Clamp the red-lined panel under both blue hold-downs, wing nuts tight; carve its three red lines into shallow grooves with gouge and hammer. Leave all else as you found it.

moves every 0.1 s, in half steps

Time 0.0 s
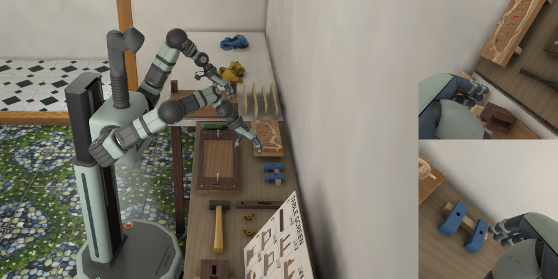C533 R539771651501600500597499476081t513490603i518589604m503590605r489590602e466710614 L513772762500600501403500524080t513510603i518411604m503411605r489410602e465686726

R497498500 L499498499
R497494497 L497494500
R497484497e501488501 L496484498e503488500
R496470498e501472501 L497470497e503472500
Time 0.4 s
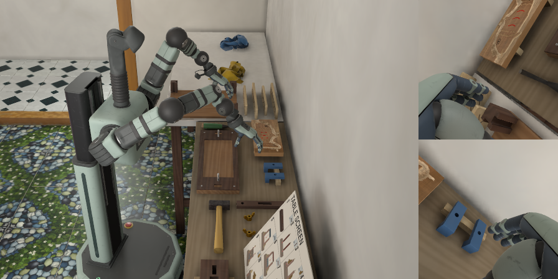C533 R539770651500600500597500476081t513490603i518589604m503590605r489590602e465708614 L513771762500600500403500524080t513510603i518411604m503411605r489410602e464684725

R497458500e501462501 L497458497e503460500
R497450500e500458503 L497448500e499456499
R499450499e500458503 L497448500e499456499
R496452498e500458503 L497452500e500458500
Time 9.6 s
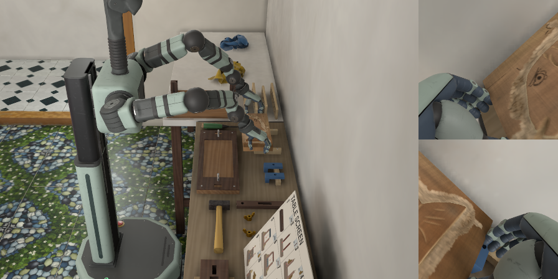C533 R549780662501600509599500489044t511511604i517567605m503568605r490568602e487698614 L549780735501600491400500492044t511489604i517432605m503433605r490431602e481683715

R403492460t512499500 L405498421e462444488
R404492462i504499500 L403496421t511501500e462444502
R404494462t512500500 L403494421e464450508
R405494459t513500500 L405494421e467458511
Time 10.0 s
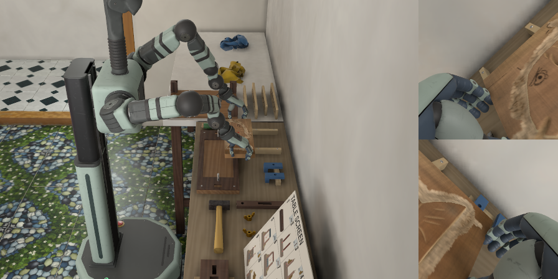C533 R529780649501600508599500490044t511511604i518567605m503568605r490568602e481693598 L529780723501600492400500492044t512489604i518433605m503433605r490431602e473671715

R405494459 L405496421e470468500
R410496462 L408500424e478478493
R432516475 L429520438e502504490
R457538490t513500500 L455542452e527530497
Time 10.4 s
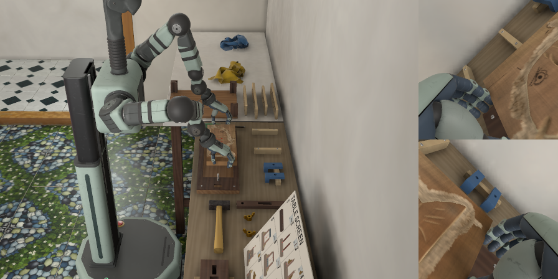C533 R511782638501600509599499490044t512511604i518567605m503568605r490568602e476692586 L512781711501600492400501492044t512489604i518433605m503433605r490431602e469666714

R478544506 L478548466e535540501
R493536517 L493538477e530536497
R496516520 L497520481e516522494
R496500520t514501500 Lt511501501e506510495
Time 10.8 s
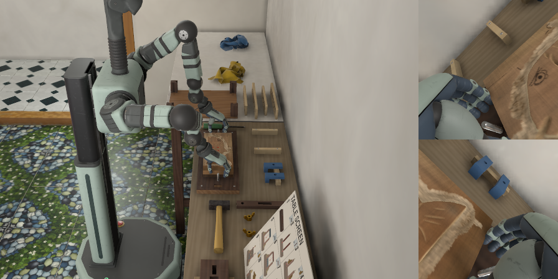C533 R509790636501600508599500490044t512511605i518567605m503568605r490568602e477698585 L510790710500600492400500492044t512489604i518433605m503433605r490431602e475673714

Rt514501499
hold
Lt511500500
R500496518 L501500480
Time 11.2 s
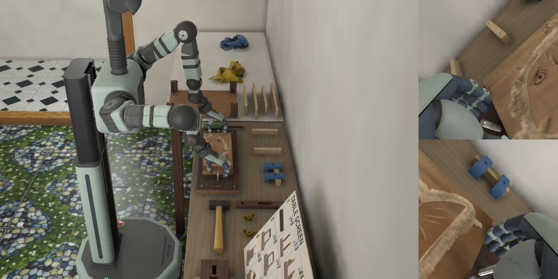C533 R509790636501600508600500490044t512511604i518568605m503568605r490568602e477698585 L509790710500600492400500493044t513489605i518432605m503433605r490431602e475673714

R499500517503500500500t515500500 L503504479494504500500t511500499
R499504514503502500500 L503510476492504500500
R501506516 L503512476
R500506518 L503512479
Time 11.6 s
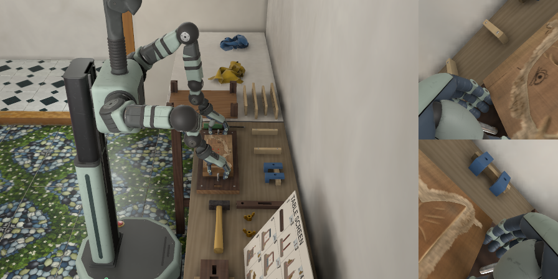C533 R509792635501600508599500489044t512511604i518567605m503568605r490568602e478699585 L510793709500600491400499493044t513489604i518432605m503433605r490431602e477676715

R499504520 L500508479
R498502518t515501499i503499500 L498506477
R499498520 L497502479
R499496520 L497500479t511501500
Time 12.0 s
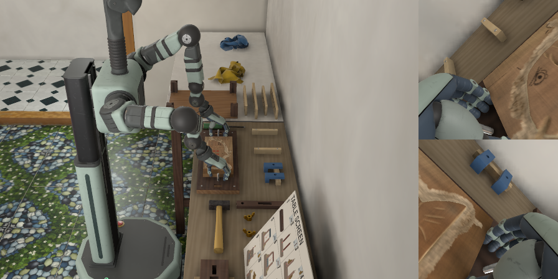C533 R509794635501600508599500489044t512511604i518568605m503568605r490568602e478701586 L510795709500600491400500494044t512489604i518432605m503433605r490431602e478678715

hold
hold
R497496511t515499500i503501500m500502500r500502500 L498498486
R497496503t516495500i503505500m500505500r500505500 L499498493
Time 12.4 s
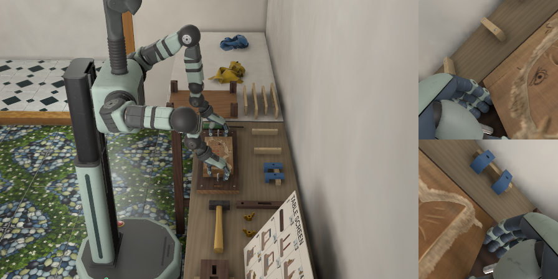C533 R509794635501600508599500489044t513511604i518568605m503568605r490569602e478701585 L510795709500600490400500494044t513489604i518432605m503433605r490431602e478678715

R499496496t516490499i503510500m500508500r500508500 L499498501i504502501
R498492491t514485499i503515500m500510500r500510500 L500494506497502500500
R496472493t512481497i500514499m500511500r500511500 L500482508
R497450497t508479495i497509500m500511500r500511500e484472491 L498466507t505500500i500501500
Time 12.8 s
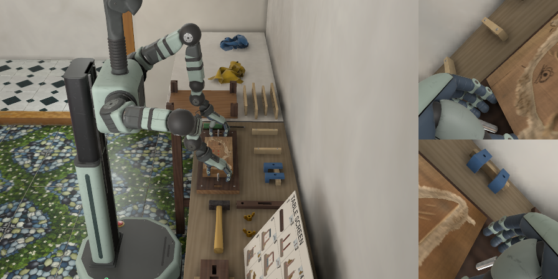C533 R509792633501600509599500490070t521498605i522582605m503579605r490580602e475699581 L511794711500599489400499495044t518490605i522434606m503433605r490431602e478677718

R511428503497500500500t506481494i496505500m500510500e484456501 L497446505t503500500i498499500
R529424506494500500500t491495500i497504500r500506500 L496436504t497499500i497499499
R560446513489498497500t488503502 L500442503t493499500i497499499
R588476521483496496500t488507503 L500460503t492499500
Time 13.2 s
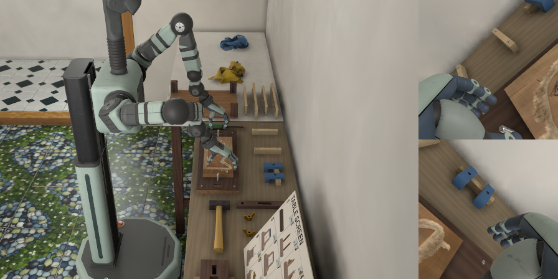C533 R514779633502600507599499490081t522483601i518588605m503589606r489589603e473690584 L510783711500599489400500495044t519490605i519433606m503433605r490431602e470666720

R605492524480496496500i500501500 L501480501i499499500
R605496524480496496500
R602496524480494496500e534518569
R601494523482494495500
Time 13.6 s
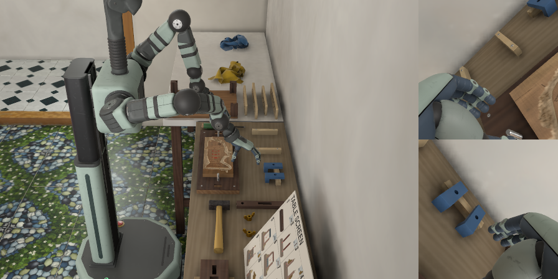C533 R539777639504599491600495494081t513490603i518589604m503589606r489590603e481691599 L511780712500599489400499495044t513489605i518432605m503433605r490431602e468664721

R601494520482496495500
R600500518482496495500
R583522512488496495500
R564542502493498495500
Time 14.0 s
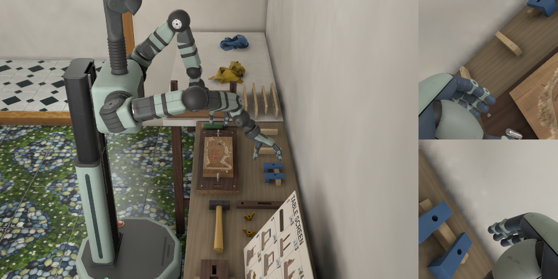C533 R560779643507598479600492498081t513490603i518589604m503589606r489590603e487698615 L510779712500599489400499495044t513489605i518432605m503433605r490431602e468664721

R540546494
R520536490497500497500
R507518493
hold
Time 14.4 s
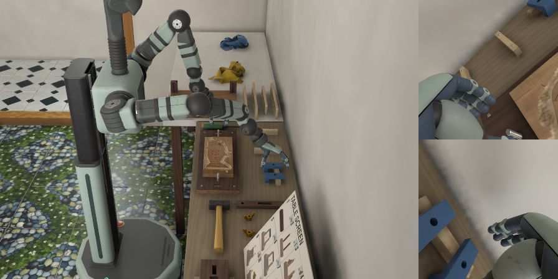C533 R566787641508597477600491499081t513490603i518589604m503589606r489590603e489706620 L511779712500599489400499495044t513489605i518432605m503433605r490431602e468664721

hold
hold
hold
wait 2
L499500501
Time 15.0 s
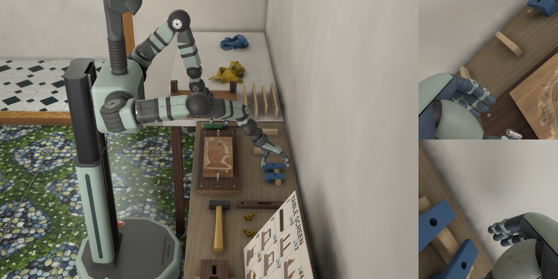C533 R566787641509597477600491499081t513490603i518589604m503589606r489590603e489706620 L510779712500599489400499495044t513489605i518432605m503433605r490431602e468664721

hold
hold
hold
R498510494
R496524490499500501500
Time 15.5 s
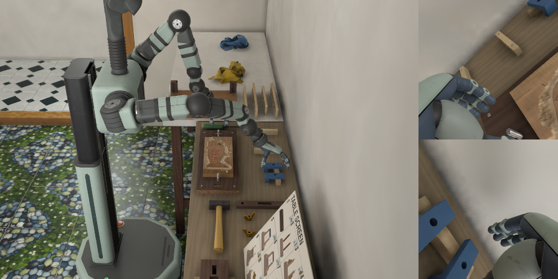C533 R566787641509597477600491499081t513490603i518589604m503589606r489590603e489706619 L511780712500599489400499495044t513489605i518432605m503433605r490431602e468664721

R498532489
R498532491
R498528494
R496520498
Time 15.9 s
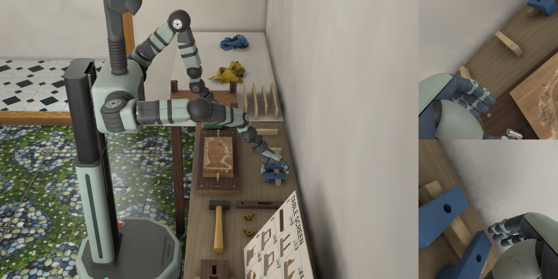C533 R566794639508597476600492499081t513490603i518589604m503589606r489590603e489711620 L511780712500599489400499495044t513489605i518432605m503433605r490431602e468664721

R497510500
hold
hold
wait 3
R499498501
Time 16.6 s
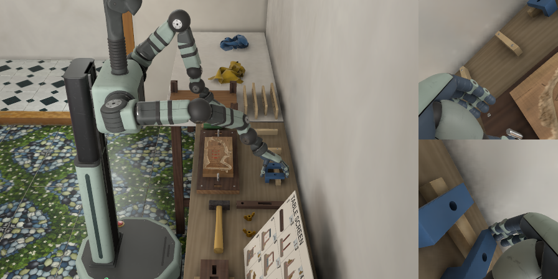C533 R566796639508597476600492499081t513490603i518589604m503589606r489590603e489712620 L511780712500599489400499495044t513489605i518432605m503433605r490431602e468664721

hold
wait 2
Rt500503501i500497501m500497500r500497500 Lt500503500i500497500m500496500r500497500
Rt500506501i500493501m500494500r500493500 Lt500507500i500493500m500493500r500494500
Rt499509501i500491501m500491500r500491500 Lt500510500i500490500m500490500r500491500
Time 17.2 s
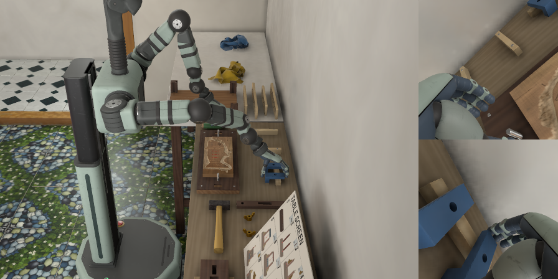C533 R566796639508597476600491499081t513492604i517586605m503586605r490586603e489712620 L511780712500599489400499495050t513491605i518429605m503429605r490429602e468664721

Ri500495501m500490500r500490499 Lt500511500i500489500m500489500r500490500
Rt499500500i500503500m500501500r500496500 Lt500511500i500490500m500489500r500489500
Rt500512502i500494501m500499500r500498500 Lt500511499i500493500m500489500r500490500
Rt501525502i500486501m500495500 Lt500508498i500494499m500492499r500493500
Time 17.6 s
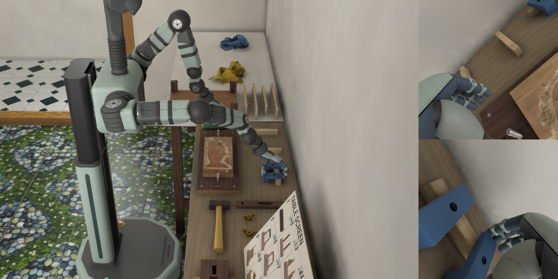C533 R566796639508597476600492499075t512495604i517583606m503583605r490578602e489712620 L511780712500599489400499495078t513506605i518416605m503415606r489415602e468664721

Rt502533500i500481501m500490500 Li500495499m500495500r500495500
Lm500498500
Rm500490500r500499500
Ri499482501 Lt500501500
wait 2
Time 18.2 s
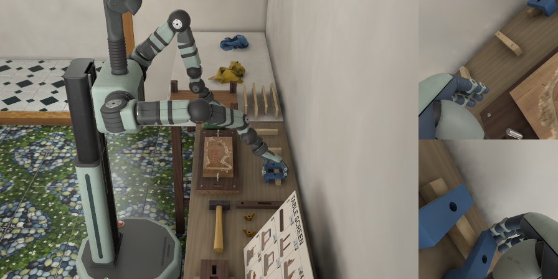C533 R566796639508597476600492499072t513498605i517582605m503583605r490577602e489712620 L511780712500599489400499495080t513511603i518411604m503410605r489410602e468664721

hold
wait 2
Le506502519
Le511506554
Le515512580
